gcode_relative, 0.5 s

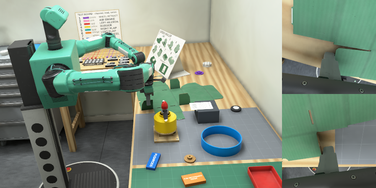R 522 -106 59, -1 2 -100, 0 -100 -2, 0. L 521 233 12, 1 0 -100, 0 -100 0, 0. Base. Camera 346 -1496 809, 9 89 -44, 99 -13 -7

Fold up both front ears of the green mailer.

T1 G91 G1 X-0.1 Y48.8 Z-32.8 A5.4 B-0.2 C0.1 S0.0
T2 G91 G1 X-0.2 Y-0.5 Z0.5
